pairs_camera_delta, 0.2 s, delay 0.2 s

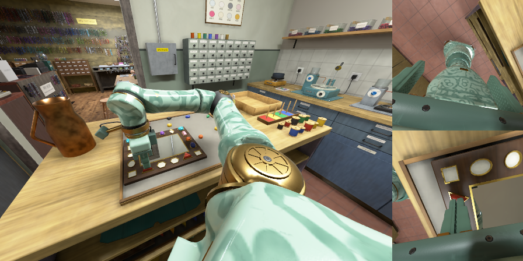R -161 108 425, 0 85 53, -43 -48 77, 1. L -294 64 -38, 0 85 52, 38 -48 79, 110. Base. Head -68 32. Camera 1426, 0 -85 -52

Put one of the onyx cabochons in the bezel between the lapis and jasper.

R: position x=+55 y=-29 z=+16 rotation rx=+0.1 ry=-1.0 rz=-0.5 grip=+33 | L: position x=+0 y=+0 z=+0 | base forward=+0 left=+0 turn_left=+0.0 | head pan=+0.1 tilt=+0.0
